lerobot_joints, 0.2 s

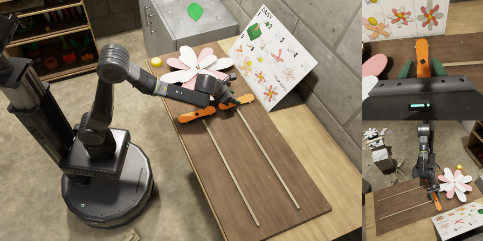R joints -9 29 85 -145 -26 -47, 676 203 884, 62 35 -70, 49 -87 0, 53. Torso joints 225. Base. Camera 541 -619 1873, -7 56 -83, 99 14 1
{"j1.pos": -8.5, "j2.pos": 29.5, "j3.pos": 85.3, "j4.pos": -144.9, "j5.pos": -26.1, "j6.pos": -46.9, "grip.pos": 48, "t1.pos": 225.2, "forward.pos": 0.0, "left.pos": 0.0, "turn_left.pos": 0.0}

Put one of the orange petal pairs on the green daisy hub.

{"j1.pos": -9.1, "j2.pos": 31.0, "j3.pos": 85.8, "j4.pos": -142.4, "j5.pos": -23.8, "j6.pos": -49.5, "grip.pos": 48, "t1.pos": 225.2, "forward.pos": -0.2, "left.pos": -0.1, "turn_left.pos": 0.0}
